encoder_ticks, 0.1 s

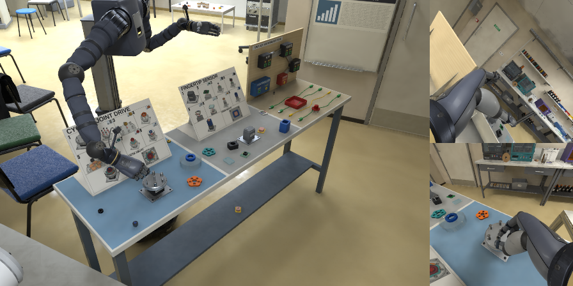R joints -45 66 5 55 -6 45 112, 268 -648 105, 27 52 -81, 90 -44 2, 1, tips 16 35 124, 16 59 125, 7 44 70, -10 41 62, -21 40 56. L joints -10 32 8 138 58 -36 70, 460 166 465, 35 -93 -7, -94 -35 -6, 96, tips 15 12 123, 21 -106 124, 4 -106 125, -13 -107 122, -28 -104 102. Torso joints 936. Base. Camera 624 -1695 963, -5 83 -56, 100 7 1
1539,2794,2103,2670,1983,2561,3325,1,16,35,124,16,59,125,7,44,70,-10,41,62,-21,40,56,1939,2408,2137,3616,2705,1634,2849,96,15,12,123,21,-106,124,4,-106,125,-13,-107,122,-28,-104,102,936,0,0,2048

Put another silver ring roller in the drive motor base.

1560,2787,2089,2653,1977,2569,3321,0,15,39,123,17,57,125,6,44,70,-10,41,62,-21,40,56,1940,2408,2136,3615,2705,1634,2849,96,15,12,123,21,-106,124,4,-106,125,-13,-107,122,-28,-104,102,936,0,0,2048
